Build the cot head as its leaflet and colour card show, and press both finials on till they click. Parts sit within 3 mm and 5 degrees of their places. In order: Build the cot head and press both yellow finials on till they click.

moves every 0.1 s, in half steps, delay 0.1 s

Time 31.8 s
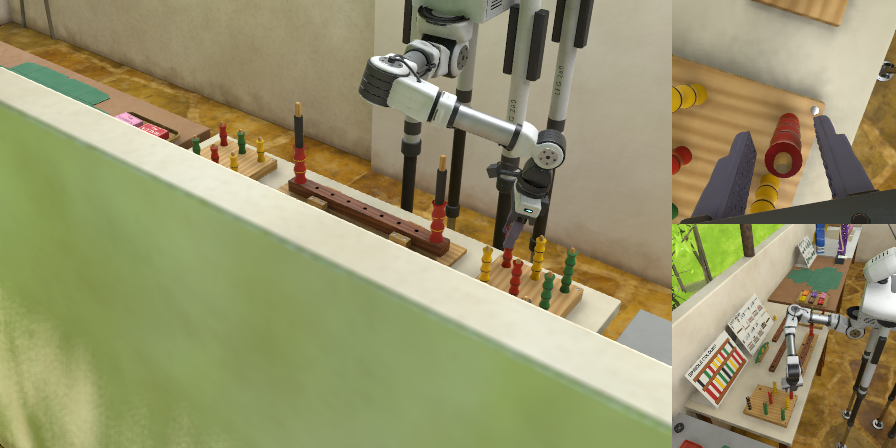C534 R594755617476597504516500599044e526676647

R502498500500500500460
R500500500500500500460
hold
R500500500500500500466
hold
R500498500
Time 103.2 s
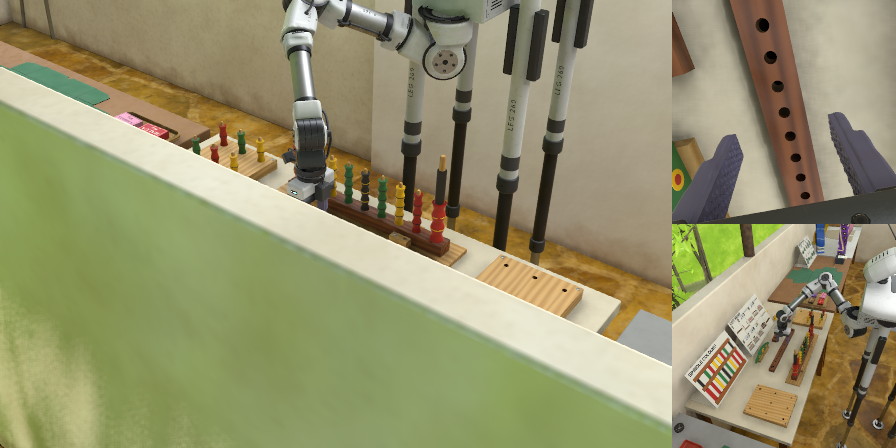C534 R487763642500600500563500578064e484657718

R500518500e489524504
R500536500e480550506
R500560502e472578508
R500570500e475578502
R500564500
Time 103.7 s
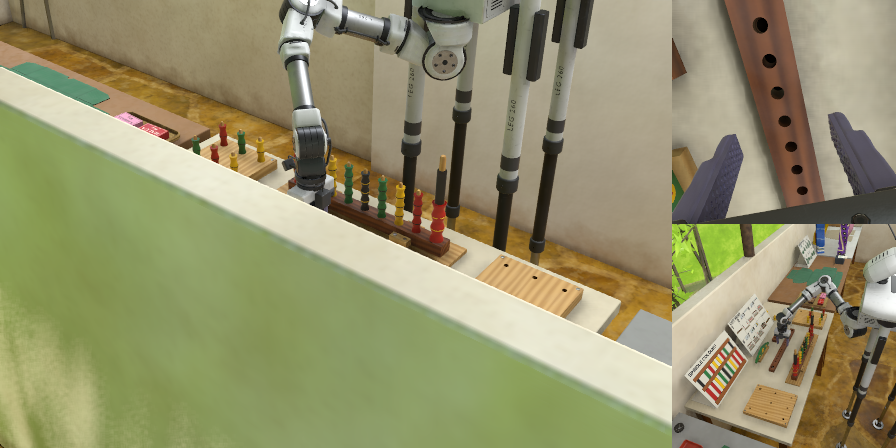C534 R487769642500600501563500578064e481666719

R500544500
R500522500
hold
hold
R500500500500500500460
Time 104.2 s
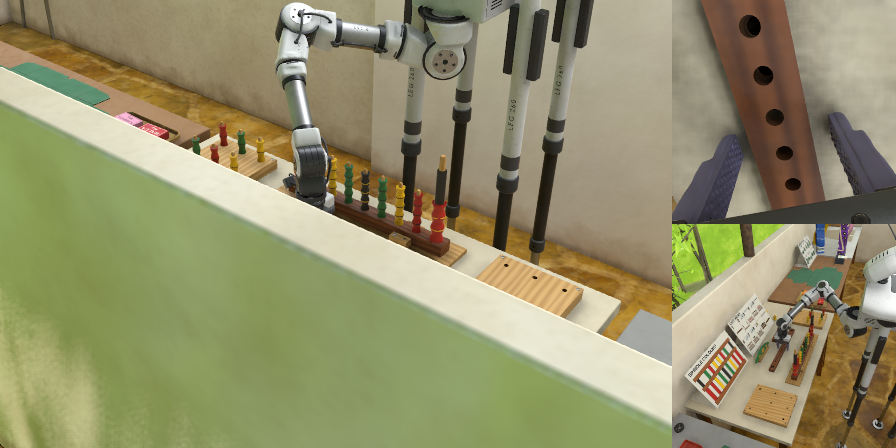C534 R487779642500600500563500578064e479674718

R500500500500500500460
R500500500500500500460
hold
R500500500500500500460
R500500500500500500460
R500498500
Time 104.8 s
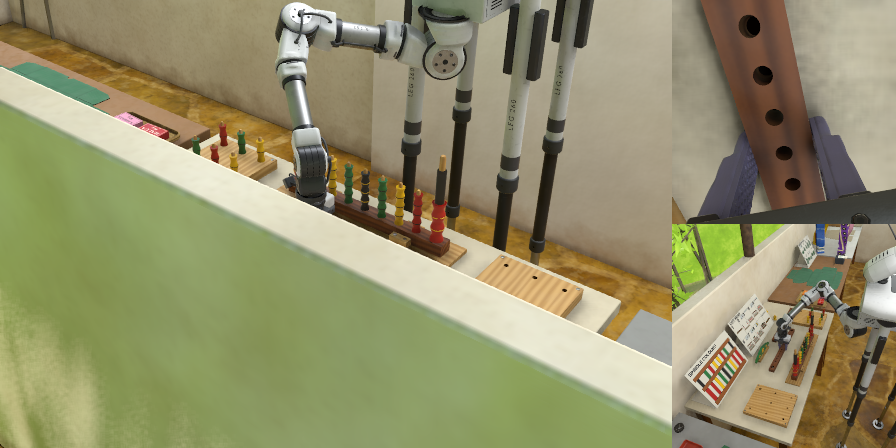C534 R487779642500600501563500578038e479674718

R500488500
R500476500
R503450503
R510428509
R520410519e508468545
R531402526e505484559
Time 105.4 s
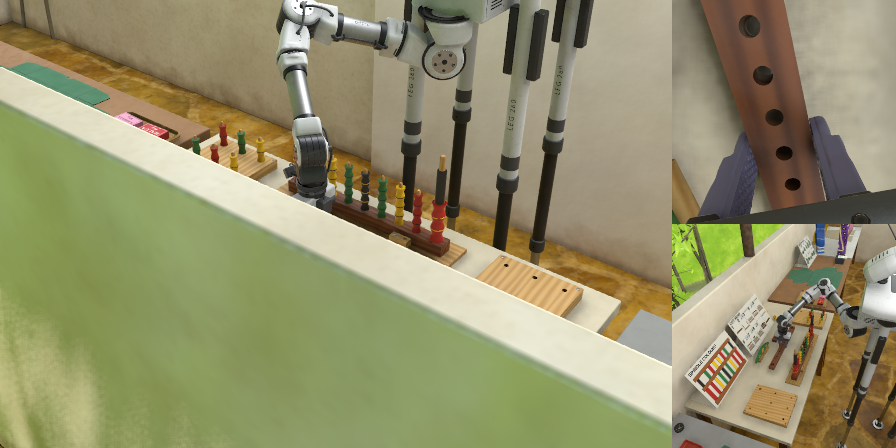C534 R488770642500600500563500578038e480668721

R534400530e503494564
R536398531e503498558
R538400531e506492553
R540400532e505498548
R539400534e508494543
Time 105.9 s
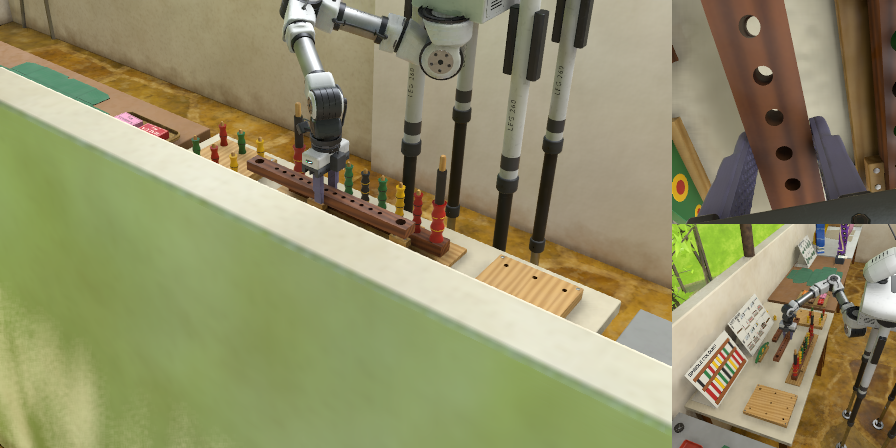C534 R496745649499600500563500578038e481665736

R541400536e505504538
R541402536e509492533
R543404537
R544406541
R547410544
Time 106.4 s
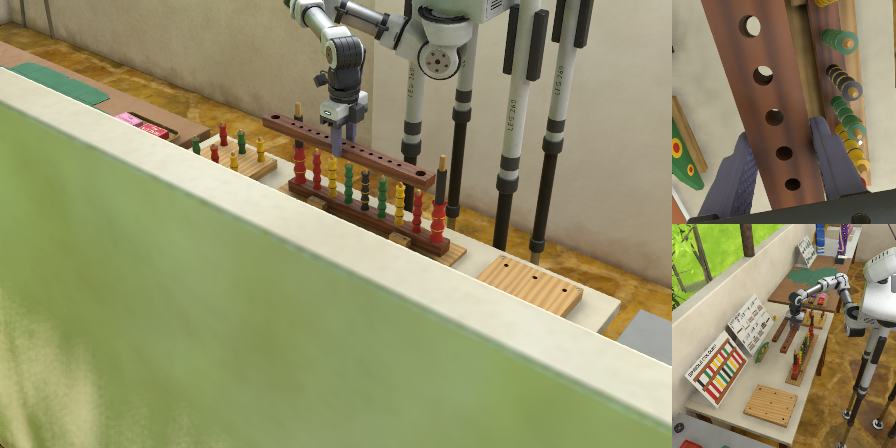C534 R506721658499600500563501578038e484663746

R546424541
R540442538
R532472530
R522496521
R512514511
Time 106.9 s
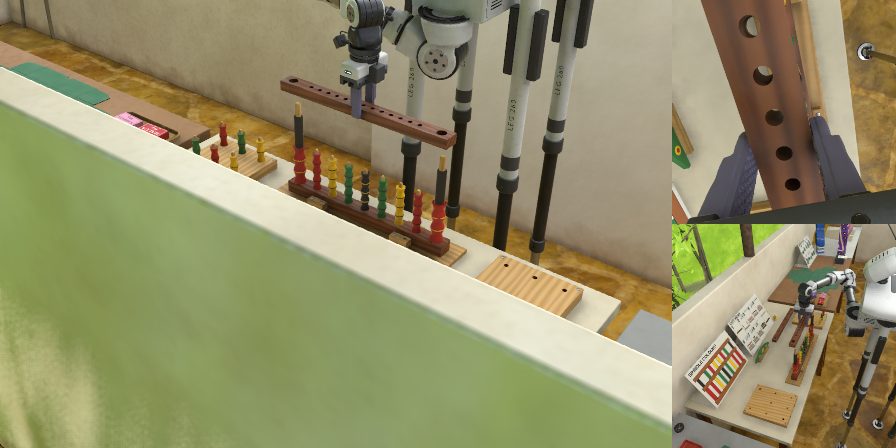C534 R517704668499600500563501578038e489656753

R505520505
R502516500
R500506500
hold
hold
